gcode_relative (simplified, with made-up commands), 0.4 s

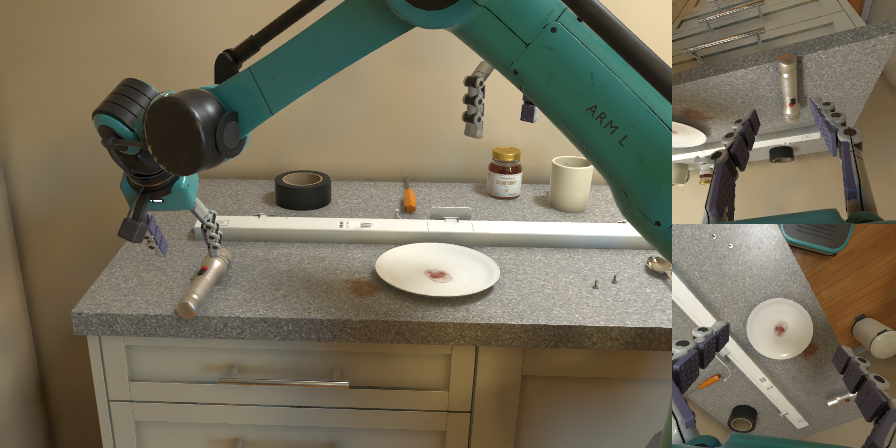R 517 -128 267, 0 0 -100, 0 100 0, 116. L 756 250 123, 35 -41 -84, 73 69 -3, 63. Camera -84 725 539, 69 -62 -38, -67 -74 0

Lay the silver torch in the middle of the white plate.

T1 G91 G1 X-0.2 Y0.2 Z0.1
T2 G91 G1 X11.6 Y-6.7 Z-23.5 A-0.6 B-2.1 C-2.5 S63.4
